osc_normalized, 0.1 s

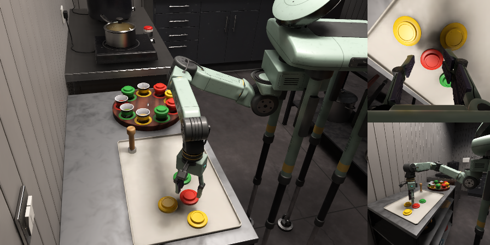R 542 385 881, 0 0 -100, 90 -44 0, 57. Base. Camera 626 1120 1657, -6 -82 -57, -100 4 5

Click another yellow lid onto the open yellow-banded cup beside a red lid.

[-0.045, 0.113, -0.039, 0.002, -0.004, 0.003, 0.05, 0.000, 0.000, 0.000]
